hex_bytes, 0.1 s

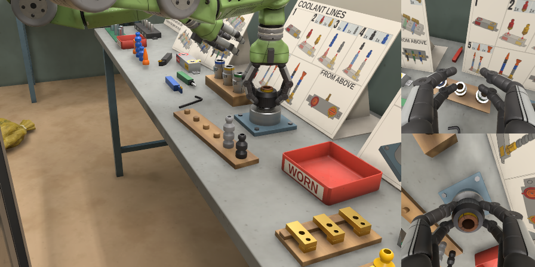R 164 382 1003, 0 100 0, 100 0 -7, 38, tips 19 -27 145, 18 27 145, -18 28 146, -18 -27 145. L 86 297 1204, 66 57 49, 60 0 -80, 42, tips 18 29 146, 18 -29 147, -18 -29 147, -18 29 147. Base. Camera 456, 0 43 90, 100 0 0

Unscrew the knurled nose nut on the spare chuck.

800800800800800800D07800800800800800800800800800800800800800800800800800800AA6800800800800800800800800800800800800800800800
